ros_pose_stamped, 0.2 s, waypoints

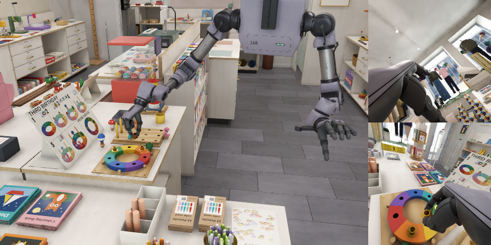R 491 -501 103, 20 24 -95, 83 -56 3, 4, tips 15 33 124, 21 59 126, 5 45 65, -12 42 57, -28 40 53. L 602 333 269, 84 30 -45, -42 -16 -89, 96, tips 15 12 123, 26 -105 124, 5 -106 125, -16 -106 122, -40 -102 103. Base. Camera 1654 290 779, -83 -38 -41, -42 91 -1
right_pose: {position: {x: 0.4906, y: -0.5008, z: 0.1026}, orientation: {x: -0.872, y: -0.464, z: -0.146, w: 0.059}}
right_gripper: {position: 0.0042}
right_thumb: {thumb_x: 0.0146, thumb_y: 0.0326, thumb_z: 0.1238}
right_index: {index_x: 0.0215, index_y: 0.0589, index_z: 0.1257}
right_middle: {middle_x: 0.0050, middle_y: 0.0447, middle_z: 0.0646}
right_ring: {ring_x: -0.0117, ring_y: 0.0420, ring_z: 0.0574}
right_little: {little_x: -0.0276, little_y: 0.0396, little_z: 0.0527}
left_pose: {position: {x: 0.6016, y: 0.3329, z: 0.2694}, orientation: {x: -0.698, y: 0.487, z: -0.306, w: 0.426}}
left_gripper: {position: 0.0960}
left_thumb: {thumb_x: 0.0150, thumb_y: 0.0120, thumb_z: 0.1231}
left_index: {index_x: 0.0259, index_y: -0.1054, index_z: 0.1244}
left_middle: {middle_x: 0.0050, middle_y: -0.1062, middle_z: 0.1253}
left_ring: {ring_x: -0.0161, ring_y: -0.1063, ring_z: 0.1217}
left_little: {little_x: -0.0397, little_y: -0.1020, little_z: 0.1032}
base: {forward: 0.0000, left: 0.0000, turn_left: 0.000}

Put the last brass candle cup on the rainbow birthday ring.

right_pose: {position: {x: 0.5373, y: -0.5082, z: 0.1012}, orientation: {x: -0.892, y: -0.401, z: -0.194, w: 0.075}}
right_gripper: {position: 0.0000}
right_thumb: {thumb_x: 0.0176, thumb_y: 0.0396, thumb_z: 0.1218}
right_index: {index_x: 0.0205, index_y: 0.0509, index_z: 0.1228}
right_middle: {middle_x: 0.0050, middle_y: 0.0447, middle_z: 0.0645}
right_ring: {ring_x: -0.0114, ring_y: 0.0412, ring_z: 0.0578}
right_little: {little_x: -0.0276, little_y: 0.0396, little_z: 0.0516}
left_pose: {position: {x: 0.6017, y: 0.3333, z: 0.2694}, orientation: {x: -0.702, y: 0.486, z: -0.306, w: 0.421}}
base: {forward: 0.0000, left: -0.0003, turn_left: 0.000}
